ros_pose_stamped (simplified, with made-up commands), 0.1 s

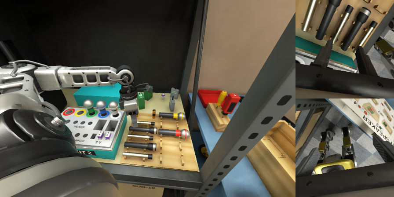R 281 -152 1167, 0 0 -100, 0 -100 0, 110. L 323 345 973, 0 -14 -99, -59 -80 11, 48. Base. Head 43 35. Camera 104 60 1344, 59 56 -58, 68 -73 0
right_pose: {position: {x: 0.2809, y: -0.1522, z: 1.1668}, orientation: {x: -1.000, y: -0.001, z: -0.002, w: 0.001}}
right_gripper: {position: 0.1100}
left_pose: {position: {x: 0.3227, y: 0.3452, z: 0.9726}, orientation: {x: 0.947, y: -0.312, z: 0.024, w: 0.068}}
left_gripper: {position: 0.0481}
base: {forward: 0.0000, left: 0.0000, turn_left: 0.000}
head: {pan: 0.754, tilt: 0.619}

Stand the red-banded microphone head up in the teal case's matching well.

right_pose: {position: {x: 0.2809, y: -0.1523, z: 1.1665}, orientation: {x: -1.000, y: -0.001, z: -0.002, w: 0.001}}
left_pose: {position: {x: 0.3426, y: 0.3241, z: 0.9697}, orientation: {x: 0.940, y: -0.335, z: -0.015, w: 0.054}}
base: {forward: -0.0003, left: 0.0000, turn_left: 0.000}
